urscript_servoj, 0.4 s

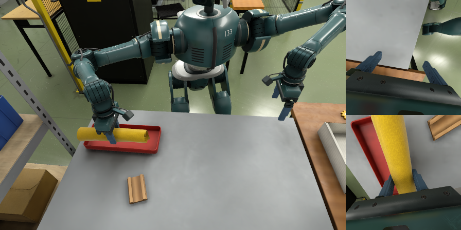R joints 92 77 -79 100 -89 102 -53, 417 -432 105, 1 -2 -100, 97 -23 2, 45. L joints 132 45 -125 116 -66 76 -47, 397 195 112, 1 0 -100, -96 28 -1, 110. Torso joints 265. Base. Camera 884 -254 694, -66 5 -75, 14 99 -5
servoj([1.6025, 1.3451, -1.3779, 1.7522, -1.5455, 1.7867, -0.9280]) # right
rq_move(151) # right
servoj([2.3016, 0.7887, -2.1817, 2.0271, -1.1438, 1.3182, -0.8218]) # left
rq_move(1) # left
set_torso([0.265])
set_base([0.000, 0.000, 0.0000])

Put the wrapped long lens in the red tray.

servoj([1.6040, 1.3440, -1.3770, 1.7516, -1.5454, 1.7892, -0.9268]) # right
rq_move(169) # right
